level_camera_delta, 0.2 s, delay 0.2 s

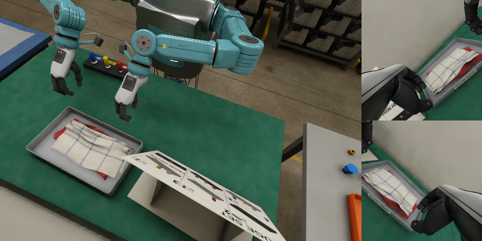R -324 519 449, 0 100 0, -41 0 -91, 30, tips 15 24 124, 21 69 126, 4 69 126. L -121 518 366, 0 100 0, 41 0 91, 30, tips 15 -24 125, 21 -69 126, 4 -69 125. Base. Camera 686, 8 84 54, 100 -9 0

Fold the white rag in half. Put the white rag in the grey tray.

done
